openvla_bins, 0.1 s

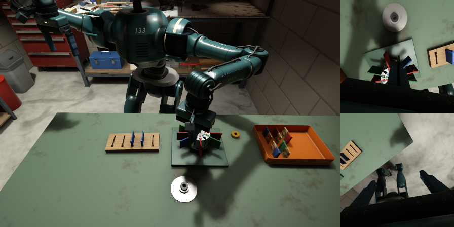R -417 -248 702, 0 74 67, -91 -27 30, 110. L 76 79 608, 0 74 68, -85 -35 38, 3. Base. Camera 598, 0 -74 -67

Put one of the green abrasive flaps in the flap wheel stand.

128 128 128 128 128 128 255 128 129 129 128 128 128 0 128 128 128
